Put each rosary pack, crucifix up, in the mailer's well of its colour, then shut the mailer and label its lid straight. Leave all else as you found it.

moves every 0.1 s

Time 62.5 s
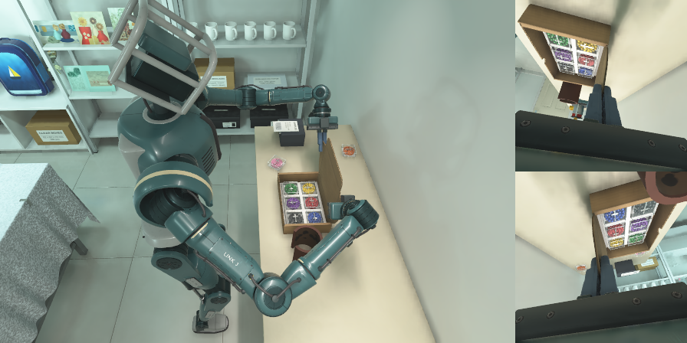C547 R572701396499574567400501498002e513680317 L569703464504574433600500506002e496678515

R497500500500512500500 L498500499500488500500
R495500500500519499500 L495500499500481499500
R493500501500524499500 L493500498500476498500
R491501502501529497500 L491500497499471497500
R490501503501532496500 L490501496499468496500
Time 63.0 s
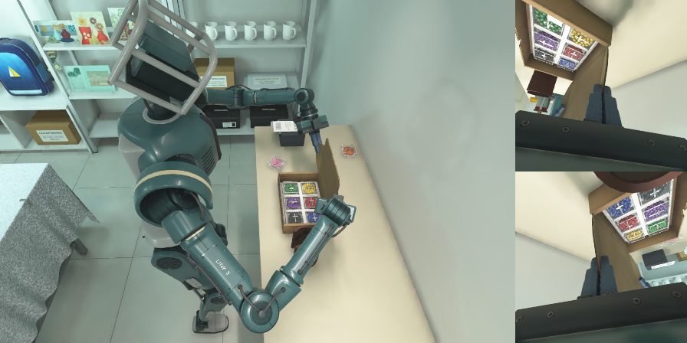C547 R569702396530573562408504539002e506682309 L566704463533573441589496546002e484684523

R488501504502533495500 L489501495498467495500
R488502506502533494500 L489501494497467494500
R488502507503533493500 L489501493496467493500
R489502508504532493500 L489501492495469493500
R490503509505532492500 L491502491494469492500
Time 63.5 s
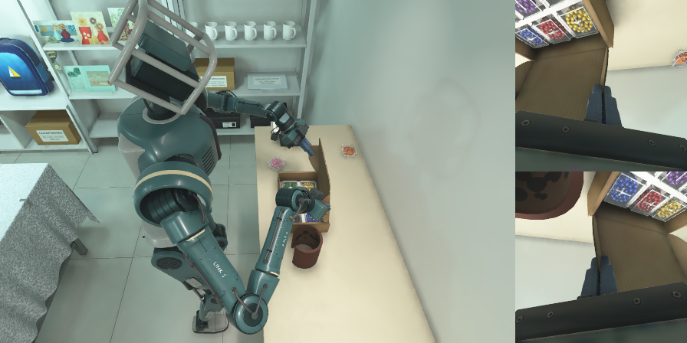C547 R563702398568564535448508585002e499691311 L560705461571564470546491589002e469691526

R489503509506530491500 L491502490494471491500
R489504510507527491500 L492502490493473491500
R490504510507524490500 L492502490493476490500
R490505509507519490500 L492503491493481489500e486526470
R489507508506515488500 L491504491494485488500e481521476
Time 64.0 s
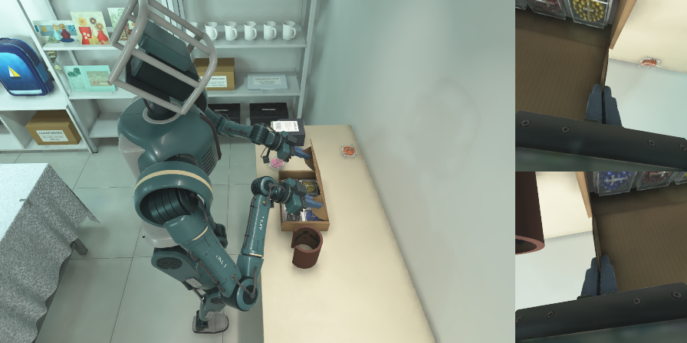C547 R558704400588547505493502600002e494708329 L556707459588547502499498600002e462709511

R488509507505509486500 L490506492495491486500
R488511506503504485500 L489508493497496485500
R488512506501501484500e484505493 L489509493499500484500
R488512505500499483500e486503491 L489510493500501484500
R489513505500498484500e488503492 L490510493501502484500
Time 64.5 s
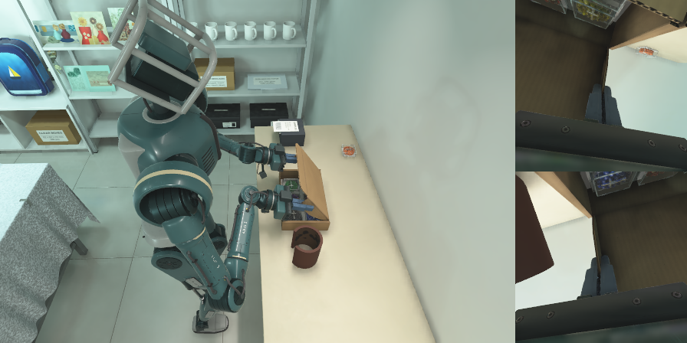C547 R553709400598521499502497600002e485712329 L551711458597520509490503599002e446714505

R490512505499498486500 L491511493501503486500
R492510505499498489500 L493509493501503489500
R494508505499498492500 L495507493501503493500
R496506505499498495500 L497504493501503496500
hold
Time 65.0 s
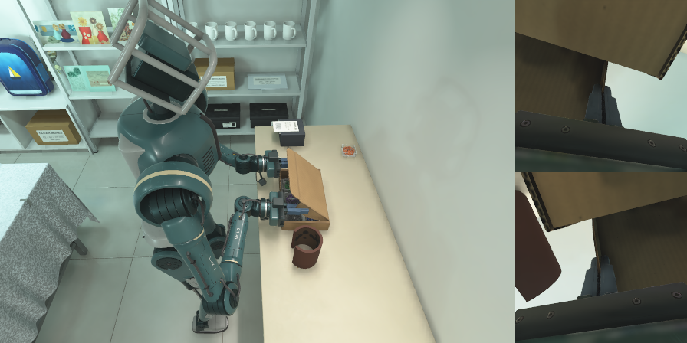C547 R550712400600505499501496600002e481713327 L548714458600504509491504600002e437716503

hold
hold
L500501493501503501520
hold
hold
hold
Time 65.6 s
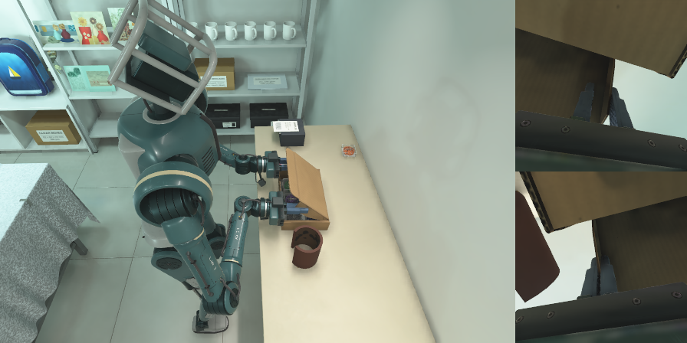C547 R550712401600505499501497600002e481713327 L548715457600505507493504600022e437716503

L496500499
L488500499
L478500499e485495506
L470499498e479493508
L468493503502500501500e477489513
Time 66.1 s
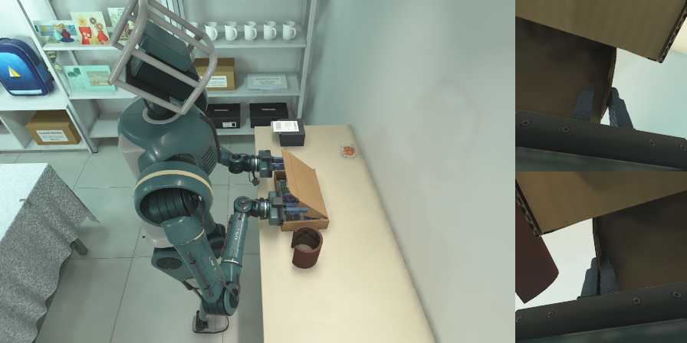C547 R550712401600505502499496600002e481713327 L540714457600505506493503600022e431714506

L472486515503500503500e480483522
L478486532507500506503e485472538
L484496548514501510500e491457553
L498494548520505511509
L519480534523510509500
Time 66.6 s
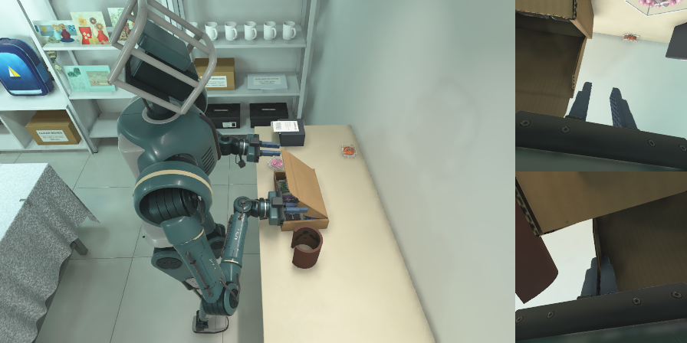C547 R550712402600505502498496600002e481712327 L530708474599516505498485599032e426696527

L536467515524513506505
L542461501523515503500
L539462491521515503504
L533466484521514505500
L524471476521512508504
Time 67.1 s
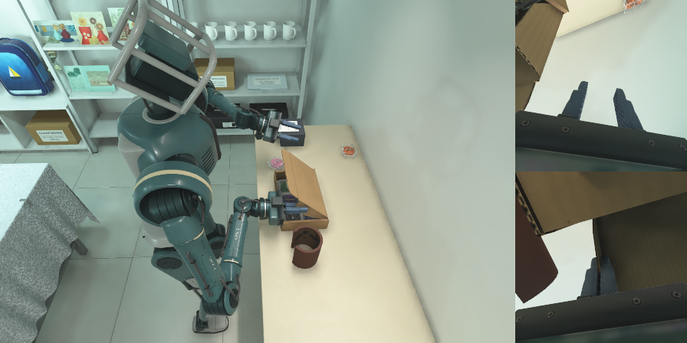C547 R550712402600505502498496600002e481713327 L549689474596525489523448582041e449683538

L514476468522510511500
L505481460523509514500
L499488454523510517500
L495495450523511521500
L493500447522512523500
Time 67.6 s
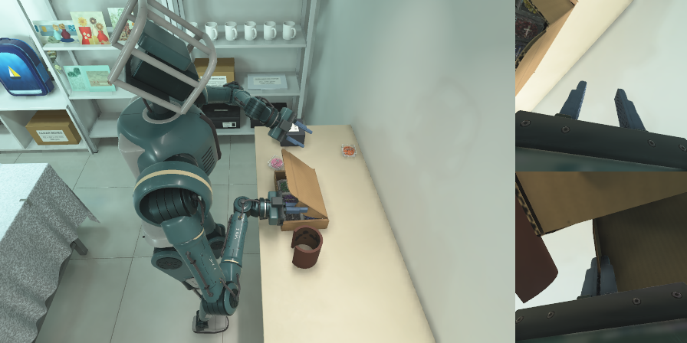C547 R550712402600505502498496600002e481713327 L551681453582555488553432551045e484681525

L492504444521514525500
L491508444519515527500e558469442
L491510446517515526500e547457449
L493511451515514524500e536452453
L496513458512512521500e525459460
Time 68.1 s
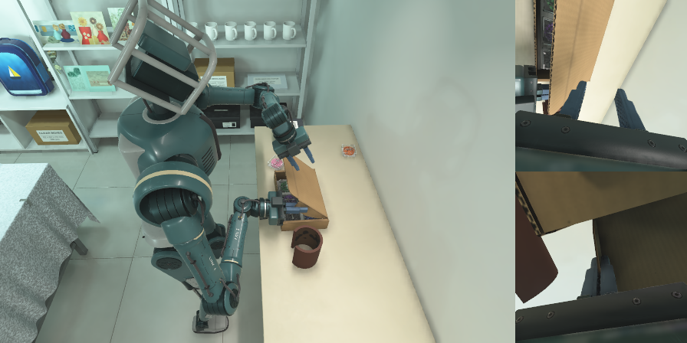C547 R550712402600505502498496600002e481713327 L547685424546588496588454512045e513663496

L500515469508509516500e515471468
L502513482505506510500e507485481
L502507492e503494490
L501502498500500501500
hold
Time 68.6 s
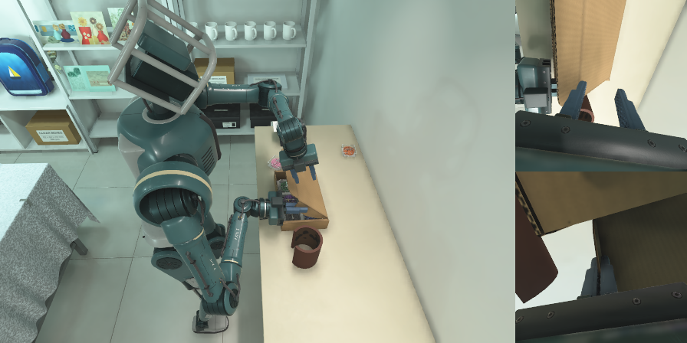C547 R550712402600505502498496600002e481713327 L547689415531595500595469500045e517655486

hold
hold
L494505497500497500500e501495498
L488509493500494501500e502492495
L485512491500495501500e502496493
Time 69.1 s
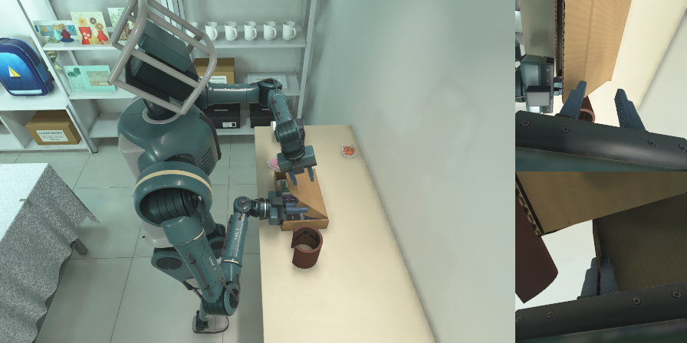C547 R550712402600505502498496600002e481713327 L545691413531595501595469505045e517653485

L486514492
L489516495
L492520496499500500500
L497523497
L503523498499500499500
